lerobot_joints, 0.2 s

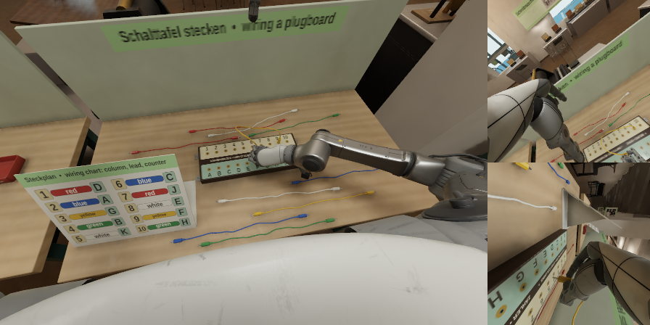R joints 20 60 -49 115 -122 17 108, 506 -137 910, 80 15 -58, -18 98 1, 1, tips 18 38 122, 19 62 124, 7 49 68, -11 46 60. L joints 117 32 -69 84 -98 95 -103, 552 -106 1361, 0 0 -100, -100 0 0, 73, tips 9 10 133, 16 -112 134, 6 -47 80, -11 -44 71. Torso joints 815. Base. Head -10 59. Camera 122 -14 1498, 50 -9 -86, -18 -98 0
{"right_j1.pos": 20.0, "right_j2.pos": 59.5, "right_j3.pos": -49.2, "right_j4.pos": 114.8, "right_j5.pos": -122.4, "right_j6.pos": 16.9, "right_j7.pos": 108.2, "right_grip.pos": 1, "right_thumb_x.pos": 17.7, "right_thumb_y.pos": 38.2, "right_thumb_z.pos": 121.6, "right_index_x.pos": 19.0, "right_index_y.pos": 61.8, "right_index_z.pos": 123.5, "right_middle_x.pos": 7.0, "right_middle_y.pos": 48.7, "right_middle_z.pos": 67.6, "right_ring_x.pos": -11.0, "right_ring_y.pos": 46.2, "right_ring_z.pos": 60.3, "left_j1.pos": 116.9, "left_j2.pos": 31.7, "left_j3.pos": -68.5, "left_j4.pos": 84.5, "left_j5.pos": -97.9, "left_j6.pos": 94.5, "left_j7.pos": -102.6, "left_grip.pos": 71, "left_thumb_x.pos": 8.7, "left_thumb_y.pos": 10.1, "left_thumb_z.pos": 133.0, "left_index_x.pos": 16.4, "left_index_y.pos": -112.2, "left_index_z.pos": 134.0, "left_middle_x.pos": 6.5, "left_middle_y.pos": -46.9, "left_middle_z.pos": 80.3, "left_ring_x.pos": -10.5, "left_ring_y.pos": -43.6, "left_ring_z.pos": 71.3, "t1.pos": 815.0, "forward.pos": 0.0, "left.pos": 0.0, "turn_left.pos": 0.0, "pan.pos": -10.4, "tilt.pos": 59.0}

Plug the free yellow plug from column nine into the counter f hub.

{"right_j1.pos": 21.2, "right_j2.pos": 59.5, "right_j3.pos": -53.0, "right_j4.pos": 112.1, "right_j5.pos": -120.3, "right_j6.pos": 13.3, "right_j7.pos": 106.5, "right_grip.pos": 0, "right_thumb_x.pos": 16.7, "right_thumb_y.pos": 43.3, "right_thumb_z.pos": 119.7, "right_index_x.pos": 19.9, "right_index_y.pos": 56.7, "right_index_z.pos": 121.3, "right_middle_x.pos": 7.0, "right_middle_y.pos": 48.7, "right_middle_z.pos": 67.5, "right_ring_x.pos": -11.0, "right_ring_y.pos": 45.4, "right_ring_z.pos": 60.9, "left_j1.pos": 116.8, "left_j2.pos": 31.7, "left_j3.pos": -68.5, "left_j4.pos": 84.5, "left_j5.pos": -97.9, "left_j6.pos": 94.5, "left_j7.pos": -102.6, "left_grip.pos": 71, "left_thumb_x.pos": 8.8, "left_thumb_y.pos": 9.9, "left_thumb_z.pos": 133.1, "left_index_x.pos": 16.3, "left_index_y.pos": -112.5, "left_index_z.pos": 134.8, "left_middle_x.pos": 6.6, "left_middle_y.pos": -47.5, "left_middle_z.pos": 80.6, "left_ring_x.pos": -10.4, "left_ring_y.pos": -43.1, "left_ring_z.pos": 71.8, "t1.pos": 815.1, "forward.pos": 0.0, "left.pos": 0.0, "turn_left.pos": 0.0, "pan.pos": -10.4, "tilt.pos": 59.0}
